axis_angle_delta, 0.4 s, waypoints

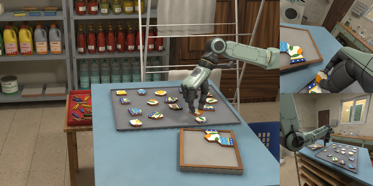R 436 317 80, -8 4 -100, 52 86 0, 10, tips 20 35 149, 22 75 150, 8 54 76, -14 52 68. Base. Camera 53 1732 758, 38 -84 -39, -91 -41 1

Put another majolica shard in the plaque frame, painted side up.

position: -2.0 4.3 0.0; rotation: 0.00 -0.01 -1.00 27.5; gripper: 0.0; thumb: 0.2 1.9 -0.6; index: 0.3 -1.8 -0.6; middle: 0.0 -0.1 0.1; ring: 0.0 0.0 0.0
